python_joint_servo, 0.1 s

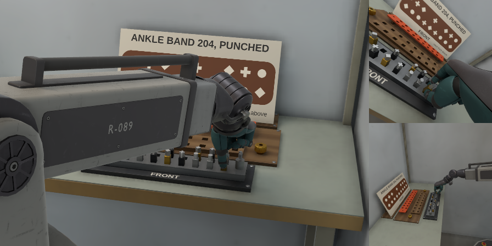R joints 3 77 56 25 -38 -36, 691 37 41, 10 4 -99, 94 33 11, 0, tips 15 43 121, 16 65 122, 7 33 71, -8 29 64, -17 31 56. Torso joints 696. Base. Camera -280 -465 604, 78 48 -41, 53 -84 3
arm.servo_j([0.044, 1.343, 0.056, 0.430, -0.671, -0.629])
arm.gripper.move(0.000)
arm.move_thumb(0.015, 0.043, 0.121)
arm.move_index(0.016, 0.065, 0.122)
arm.move_middle(0.007, 0.033, 0.071)
arm.move_ring(-0.008, 0.029, 0.064)
arm.move_little(-0.017, 0.031, 0.056)
torso.move(0.696)
base.move(0.000, 0.000, 0.000)

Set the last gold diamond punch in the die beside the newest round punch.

arm.servo_j([0.044, 1.336, 0.057, 0.432, -0.664, -0.633])
arm.gripper.move(0.001)
arm.move_thumb(0.017, 0.052, 0.117)
arm.move_index(0.017, 0.057, 0.121)
arm.move_ring(-0.009, 0.029, 0.063)
arm.move_little(-0.017, 0.031, 0.057)
